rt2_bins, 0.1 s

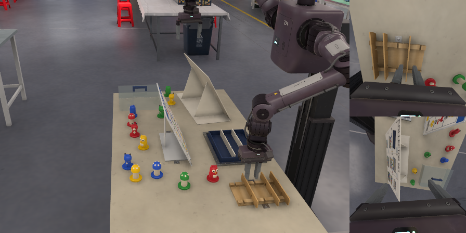R 496 -339 414, 0 0 -100, 95 31 0, 110. L 353 441 91, 0 0 -100, 100 5 0, 24. Base. Camera 755 1404 840, -10 -88 -46, -99 10 3

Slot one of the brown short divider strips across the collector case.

0 128 128 128 128 128 128 0 127 129 116 128 128 128 198 128 128 128
